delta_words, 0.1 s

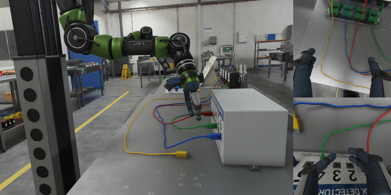R 156 220 750, 18 98 5, -4 -5 100, 29, tips 0 -23 145, 12 23 146, -12 24 146. L 112 113 1296, 50 86 -1, -4 2 -100, 126, tips 0 75 145, 12 -74 147, -12 -74 147. Base. Camera 1160, -1 20 98, 100 6 0

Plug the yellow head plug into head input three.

R left 35 down 10 near 58 tipnear 1 cw 1 tipright 7 open 1t500500500m500499500 L right 1 tipaway 0 B500500500
